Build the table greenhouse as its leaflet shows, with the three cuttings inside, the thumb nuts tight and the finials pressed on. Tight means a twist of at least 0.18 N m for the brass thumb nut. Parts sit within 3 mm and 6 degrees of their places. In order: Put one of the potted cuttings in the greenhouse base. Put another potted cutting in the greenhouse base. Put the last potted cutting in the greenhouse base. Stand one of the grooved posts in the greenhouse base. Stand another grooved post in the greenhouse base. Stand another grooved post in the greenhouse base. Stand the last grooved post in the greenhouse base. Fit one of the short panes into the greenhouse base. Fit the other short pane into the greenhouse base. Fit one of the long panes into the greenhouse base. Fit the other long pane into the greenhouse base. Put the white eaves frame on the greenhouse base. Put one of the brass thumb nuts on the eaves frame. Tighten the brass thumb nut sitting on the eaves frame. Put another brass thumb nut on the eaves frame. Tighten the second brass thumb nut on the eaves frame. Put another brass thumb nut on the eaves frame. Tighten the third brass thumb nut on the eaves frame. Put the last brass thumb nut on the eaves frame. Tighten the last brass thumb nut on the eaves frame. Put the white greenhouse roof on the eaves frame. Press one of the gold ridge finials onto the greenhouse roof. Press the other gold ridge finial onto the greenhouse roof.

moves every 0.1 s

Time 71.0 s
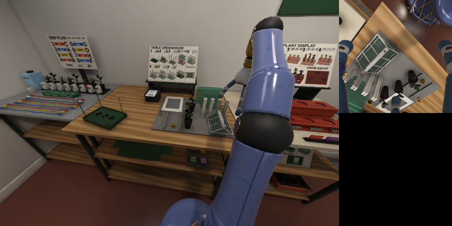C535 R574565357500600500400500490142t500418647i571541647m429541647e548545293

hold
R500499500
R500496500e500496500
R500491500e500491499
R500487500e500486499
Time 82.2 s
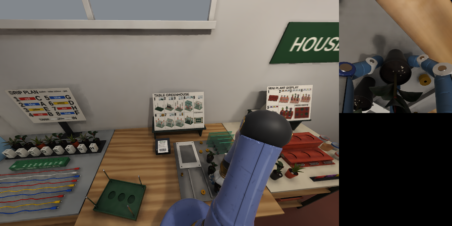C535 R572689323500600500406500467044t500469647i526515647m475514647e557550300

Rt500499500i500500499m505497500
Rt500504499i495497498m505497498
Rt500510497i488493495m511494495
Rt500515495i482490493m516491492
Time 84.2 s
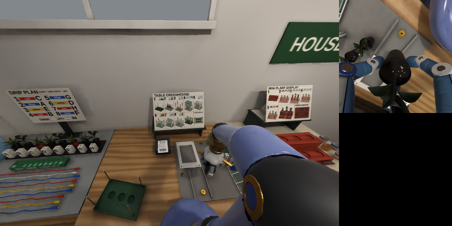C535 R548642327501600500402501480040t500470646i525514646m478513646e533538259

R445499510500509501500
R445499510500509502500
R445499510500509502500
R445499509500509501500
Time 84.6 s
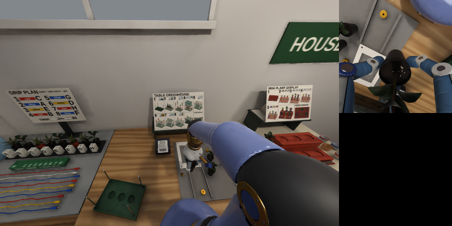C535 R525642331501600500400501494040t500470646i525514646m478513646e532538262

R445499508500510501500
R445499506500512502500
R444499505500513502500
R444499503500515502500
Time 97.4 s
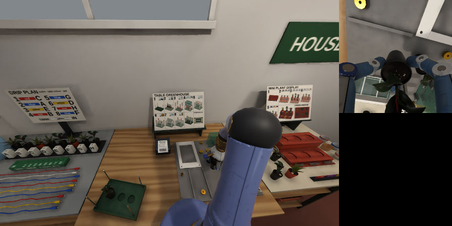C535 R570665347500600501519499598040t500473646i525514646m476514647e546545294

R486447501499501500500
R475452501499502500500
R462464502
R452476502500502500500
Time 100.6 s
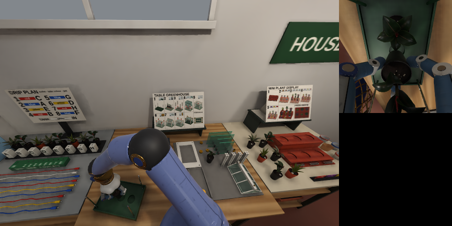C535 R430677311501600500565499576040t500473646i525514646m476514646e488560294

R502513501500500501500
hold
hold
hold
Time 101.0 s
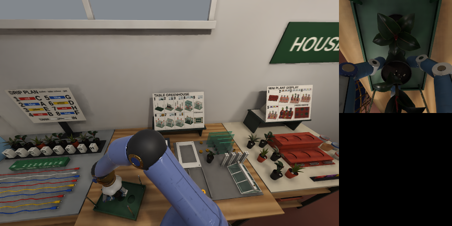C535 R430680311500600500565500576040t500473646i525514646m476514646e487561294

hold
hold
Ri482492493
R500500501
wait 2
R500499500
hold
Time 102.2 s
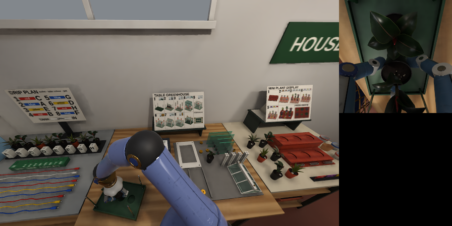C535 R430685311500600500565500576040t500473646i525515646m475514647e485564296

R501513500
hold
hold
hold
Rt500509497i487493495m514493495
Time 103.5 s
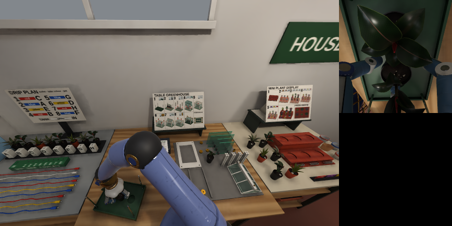C535 R431689311500600500565500576054t500465646i531518647m469517647e483565297

Rt500493500
hold
hold
R500498500
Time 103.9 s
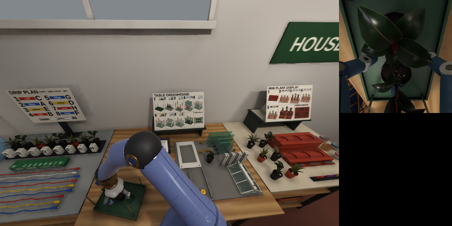C535 R430689311500600500565500576067t500459646i536521647m464521647e483565297

R500486500
R500471500
R501457500
R501449500
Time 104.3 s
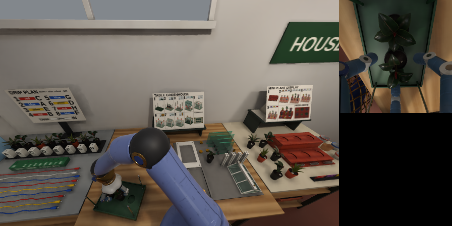C535 R431675311500600500565500576067t500458646i536521647m464521647e489560294

R504446502
R510448504
R525460510
R540474516500498499500
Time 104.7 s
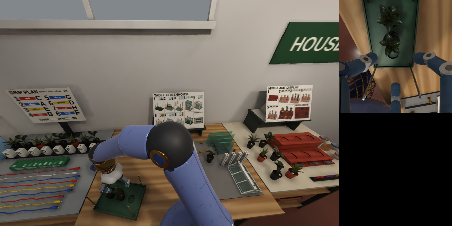C535 R438655314499600500565500576067t500458646i536521647m464521647e501550289

R549488520
R552496522499498499500
R553500522499498499500
R553501522500498499500
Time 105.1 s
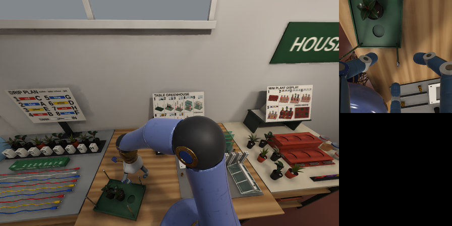C535 R460653323499600500563501578067t500458646i536521647m464521647e514544285

R552500521
R552500521500498499500
R553500522
R553500522500498499500
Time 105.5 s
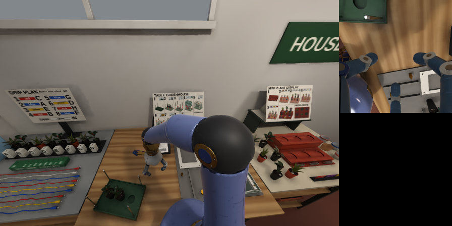C535 R483653333499600500561500580067t500458646i536521647m464521647e522541282

R552500521
R552500521500498499500
R552500521
R552499522500498499500
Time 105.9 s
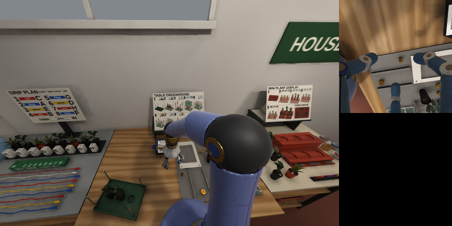C535 R505653342499600500558501581067t500458646i536521647m464521647e528540282

R552499522
R552500522500498499500
R552500521
R552500521500499499500
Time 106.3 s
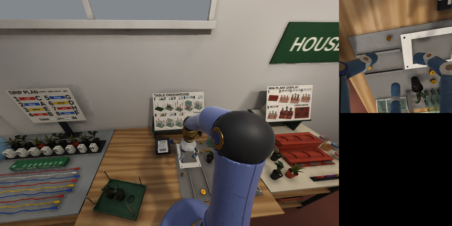C535 R528653351499600499556501583067t500458646i536521647m464521647e533541286

R552500521501498499500
R552500521501498499500
R552500521500498499500
R552500521e519509520
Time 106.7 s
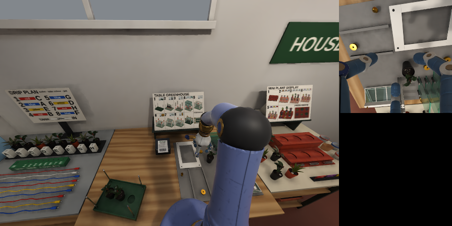C535 R550653361499600499554501584067t500458646i536521647m464521647e539544294

R552501521501499499500
R551503521501498499500
R544512518
R535522515500499500500
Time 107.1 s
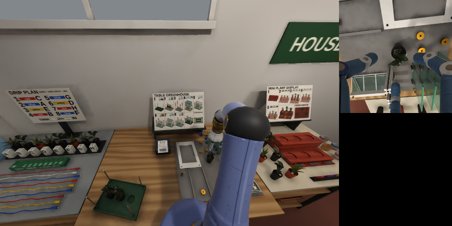C535 R570657369499600499552501586067t500458646i536521647m464521647e547550303

R520525509
R507522503501500499500
R500513500
hold
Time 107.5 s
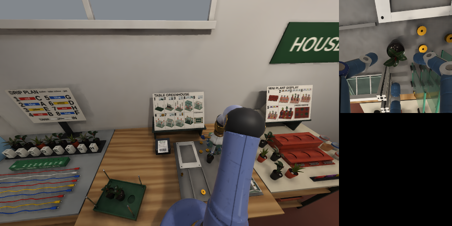C535 R574665371500600500552500586067t500458646i536521647m464521647e551554309

hold
hold
R500511500
R500523500
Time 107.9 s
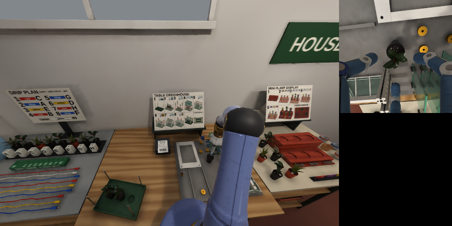C535 R574668371500600500552500586067t500458646i536521647m464521647e551555310

R500530500
R500532500
R500531500
R500529500
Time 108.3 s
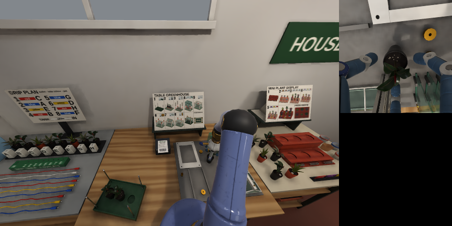C535 R574682371500600500552500586067t500458646i536521647m464521647e553561316

R500525499
R500519500
R500510500
hold
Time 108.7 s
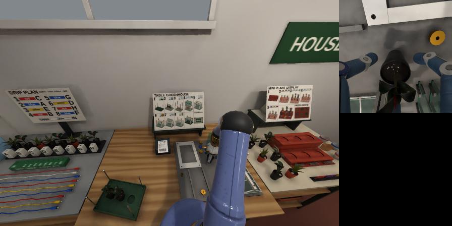C535 R574688370500600500552500586067t500458646i536521647m464521647e555565320

R500500500
R500500500
Rt500502500i498498500m503498499
Rt500505500i496497500m505497499
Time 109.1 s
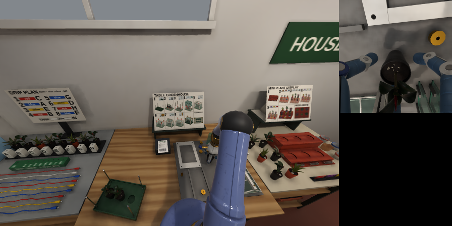C535 R574689370500600500552500586066t500459646i536521647m464521647e555565320

hold
Rt500505500i496498500m504497500
Rt500505500i495498500m504498500
Rt500505500i495498500m503498500
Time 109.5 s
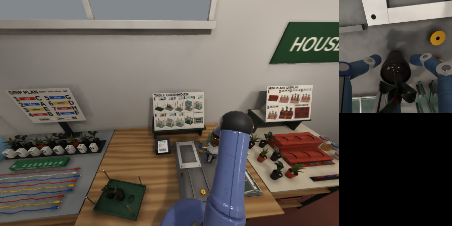C535 R574688370500600500552500586053t500466646i530518647m470517646e555565320

Rt500505500i496497500m504498500
Rt500505500i496497500m504498500
Rt500505500i496497500m503498500
Rt500505500i496498500m503498500
Rt500502499i497499499
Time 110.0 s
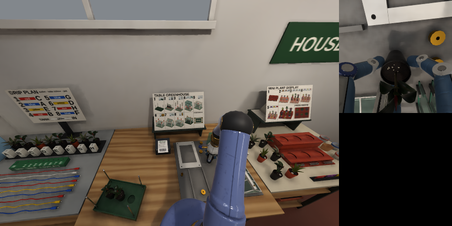C535 R574688370500600500552500586044t500471647i526515647m473516646e555565320

Rt500506498i491495497m509495497
Rt500511496i485491494m515491494
Rt500513495i483490492m517490492
Ri484491493m516491493
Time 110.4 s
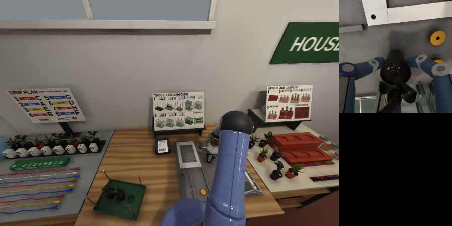C535 R574689370500600500552500586041t500472646i525514646m475514646e555565320

hold
hold
R500486500
R500471500
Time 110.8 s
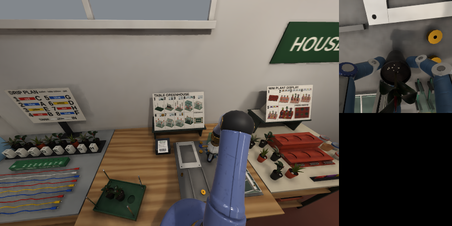C535 R574685370500600500552500586041t500472646i525514646m475514646e554564319

R500457499
R500449499
R500445500
R499445500
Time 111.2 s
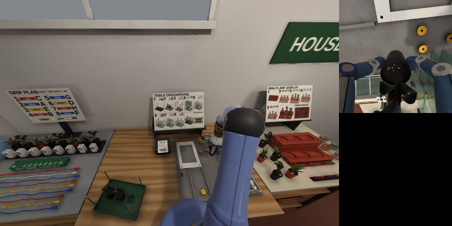C535 R574663370500600501552499586041t500472646i525514646m475514646e551554309

R496446499
R489448499
R473461497
R457475495499501500500
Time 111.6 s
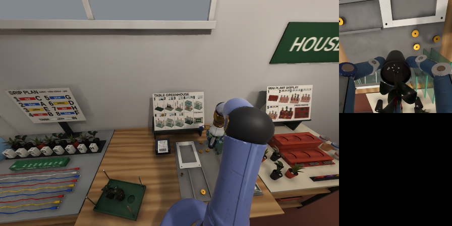C535 R566644369500600501552499586041t500472646i525514646m475514646e546547299

R449487494499502500500
R446495493500503500500
R445499493
R445499493500502501500
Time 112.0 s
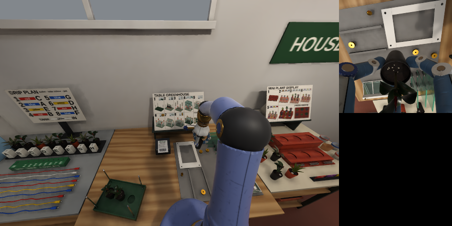C535 R542642366501600501555499584041t500472646i525514646m475514646e538544293

R446498492
R446498490499502501500
R447498488
R447499485500502501500
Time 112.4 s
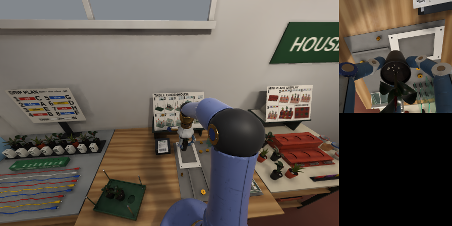C535 R519641362500600500557500582041t500472646i525514646m475514646e532543290

R448499482500502501500
R449498479500502501500
R451498476500502500500
R452499474500502500500
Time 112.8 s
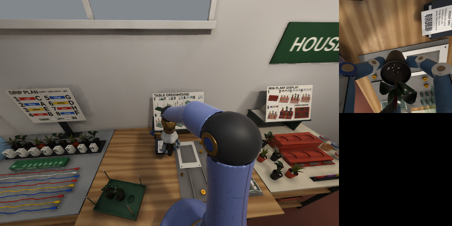C535 R497640352501600501560499580041t500472646i525514646m475514646e527541286

R453499472500502501500
R454499469i485491493m516493493
R456498467499501501500
R458498466499502501500
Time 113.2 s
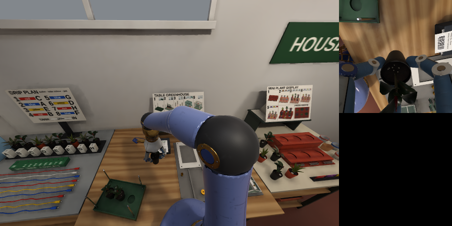C535 R480640340500600501561499579041t500473646i525514646m475515646e524541282

R459499464500502501500
R459499463500502500500
R459498463499502500500
R459500463499502501500
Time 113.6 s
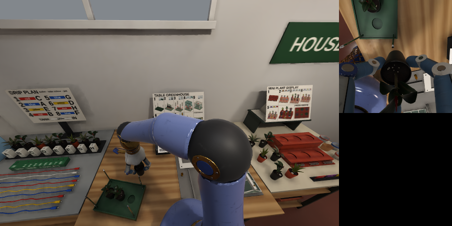C535 R460640322501600500564499577041t500473646i525514646m475515646e520541279

R460505464
R463512466500501501500
R473528476i483491493m515491494
R484543486500501501500
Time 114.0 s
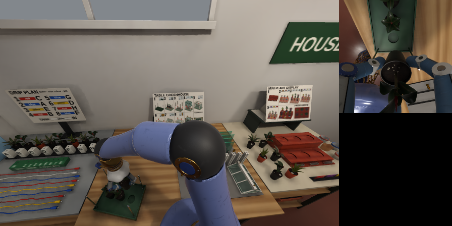C535 R447646311501600501565499576041t500473646i525514646m475515646e512543282

R493552494e478513521
R498554498
R501552501
R501547501
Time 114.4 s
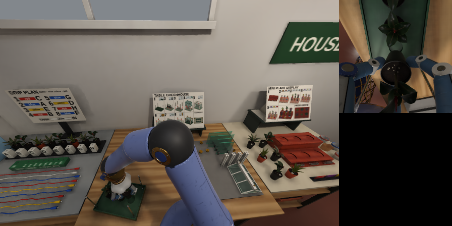C535 R445671309501600500566499575041t500473646i525514646m475515646e501550290

R501537501
R502525501
R502513500
hold
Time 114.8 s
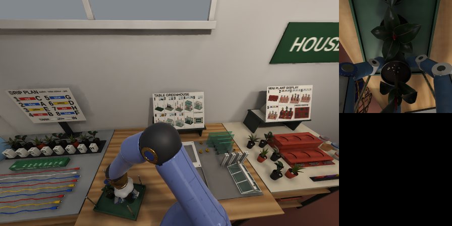C535 R445681309500600500566500575041t500473646i525514646m475515646e495555294

hold
hold
R500508501
R500516501
R499519500
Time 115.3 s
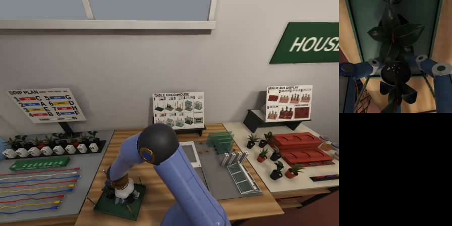C535 R445684309500600501566500575041t500473646i525514646m475515646e493557295

R500516499
R501509500
hold
hold
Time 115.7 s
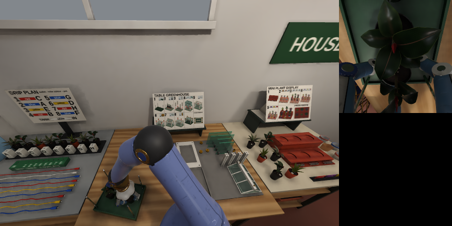C535 R445688309500600501566500575042t500472646i525514646m474515646e490559296

R500500500
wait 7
Rt500508497i488494495m511494496
Rt500502499i496498499m503498499
Rt500499500i501500500m499500500
R500500500t500499500i501501500m499501500
Rt500498500i502501500m499501500
Rt500498500i502501500m498501500
Rt500493500i505503500m495503500
Rt500489500i509505500m491505500
hold
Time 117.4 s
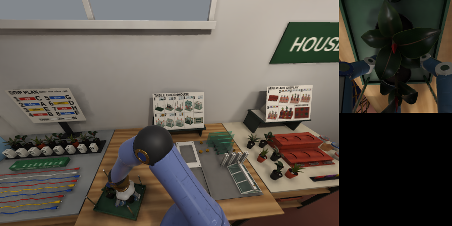C535 R445688309500600501566500575056t500464646i531518647m469518646e490559296

hold
hold
Rt500499501i501501500m499500501
R500497500
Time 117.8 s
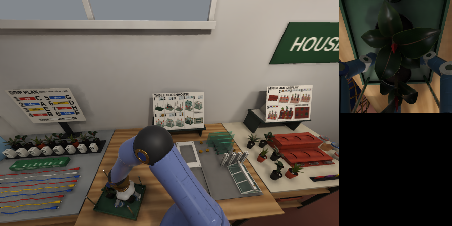C535 R445688309500600501566500575067t500458647i536521647m464521646e491559296

R500486500
R500472500499500500500
R501459500
R501450501
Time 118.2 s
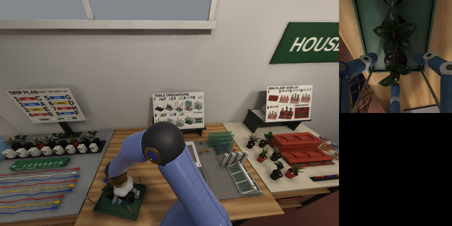C535 R445678309500600500566500575068t500458647i536521647m464521647e497553293

R504446502
R509447503500502499500
R519453507500504499500
R530460511500505499500
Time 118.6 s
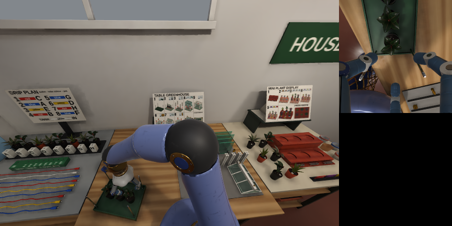C535 R450656311499600501568500574068t500458647i536521647m464521647e510545284

R541472514499507499500
R547483517499509499500
R550493519500509499500
R552498518500509499500
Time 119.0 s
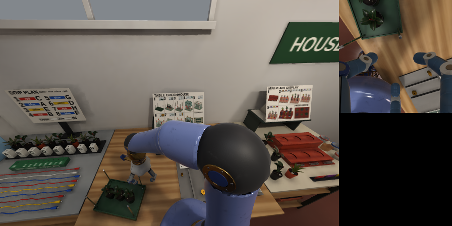C535 R471647318499600500577500564068t500458647i536521647m464521647e522540275

R552500518500509499500
R552500519500510499500
R552500519500510499500
R553500519500509499500
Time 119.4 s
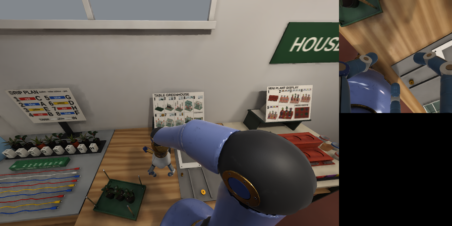C535 R493647326499600500585501553068t500458647i536521647m464521647e529538270

R553500518500509499500
R552500518500510499500
R552500519500509499500
R552500519500509499500
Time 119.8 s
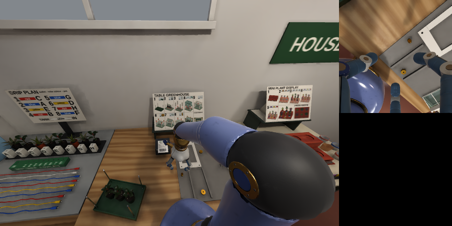C535 R515647334499600500591501541068t500458647i536521647m464521647e533538269

R552500519500510499500
R553500519500510499500
R553500519500509499500
R553501518501509498500
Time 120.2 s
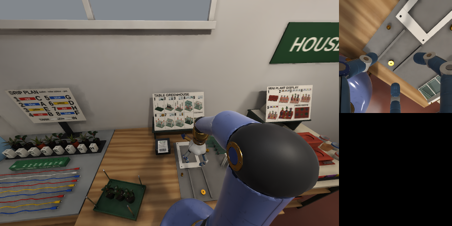C535 R537647342499600500596501528068t500458647i536521647m464521647e535539274

R553501518501509498500
R552500519500509499500
R552500519500510499500
R553500519500510499500
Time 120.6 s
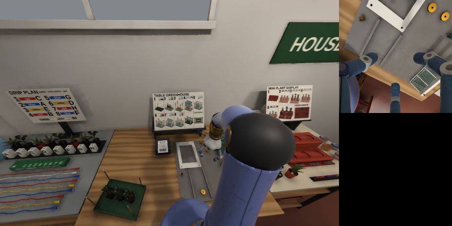C535 R560647350499600500599501514068t500458647i536521647m464521647e538541283

R553500518500509499500
R552501518501509499500
R552504518501509499500
R550507518500509499500
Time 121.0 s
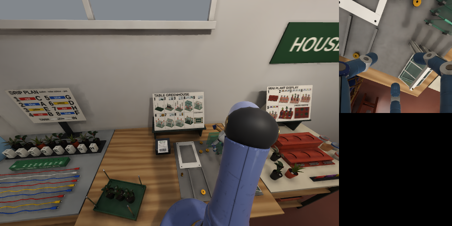C535 R582648358499600500600501501068t500458647i536521647m464521647e544545296

R544515516500508499500
R536522512501506499500
R521523507501504499500
R508520503
